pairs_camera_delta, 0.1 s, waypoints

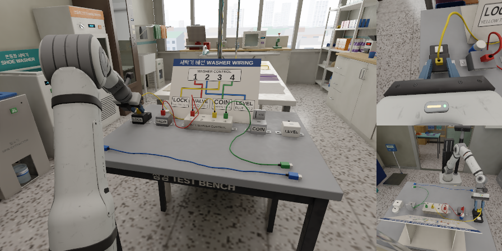R -231 -71 951, 20 38 90, 97 8 -25, 36. Camera 373, -3 -92 -40

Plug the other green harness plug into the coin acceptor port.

position x=-2 y=-18 z=-39 rotation rx=+0.2 ry=+0.1 rz=+0.3
